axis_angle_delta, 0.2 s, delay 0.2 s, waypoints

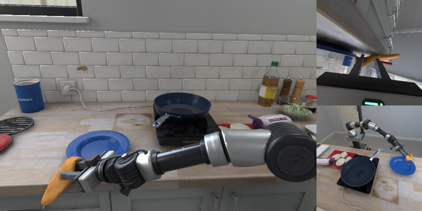R 387 849 22, 50 76 -41, -85 52 -8, 40. Camera -166 616 487, 92 -8 -39, -8 -100 2

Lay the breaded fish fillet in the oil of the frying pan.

position: 0.3 -0.5 -1.3; rotation: -1.00 0.00 0.01 1.4; gripper: 4.4
